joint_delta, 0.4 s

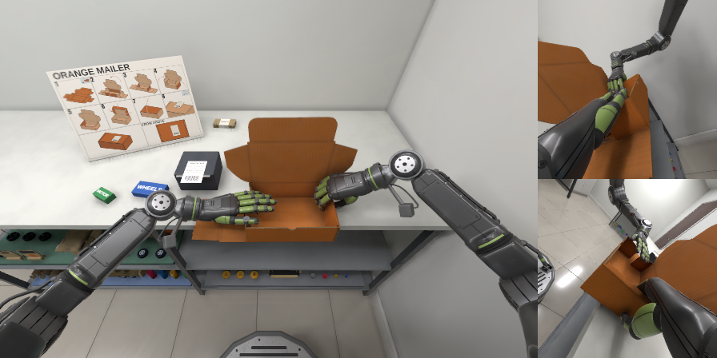R joints 39 47 -40 94 96 -70 -66, 467 -176 825, 13 18 -98, 0 98 18, 8, tips 16 43 120, 20 66 125, 4 67 124, -13 68 120, -27 73 109. L joints 24 39 -37 99 104 -54 -58, 413 61 806, -2 -54 -84, -23 82 -52, 29, tips 55 -104 74, 27 -143 97, 4 -153 102, -17 -145 97, -40 -123 85. Torso joints 368. Base. Head 0 47. Camera 99 -2 1337, 68 0 -73, 0 -100 0

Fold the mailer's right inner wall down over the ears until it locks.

R462530509566460574487492t503526486i500485494m500493497r500499500l500498500 L502497488488492492510501t500501501i500500500m500501500r499500501l501509509 B500500500
